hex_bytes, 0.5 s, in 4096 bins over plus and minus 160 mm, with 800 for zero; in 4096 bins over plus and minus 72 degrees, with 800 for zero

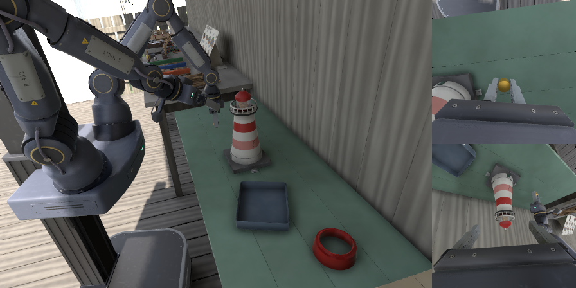R -77 326 790, 53 61 58, -74 0 67, 110. L -57 564 1113, 0 100 0, -4 0 100, 25. Base. Camera 661, -5 52 85, 99 10 0

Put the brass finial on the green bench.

80080080080080080000080B80EB218008038A3FFC800800800
